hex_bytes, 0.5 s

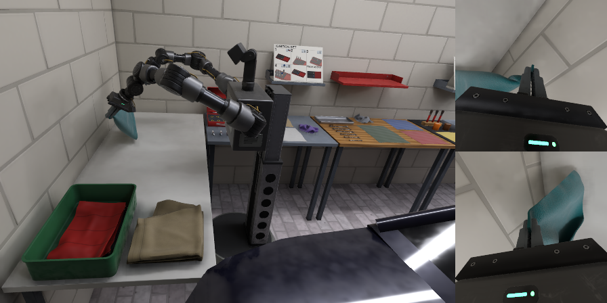R -598 490 1766, -65 73 -20, 74 67 7, 3. L -541 488 1227, -66 75 -1, -61 -54 -57, 4. Base. Camera 1626, 3 46 89, 100 -7 0

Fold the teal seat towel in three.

806B897907597DF7F7FF39DE4B778D8CD8797B7F8A800800800
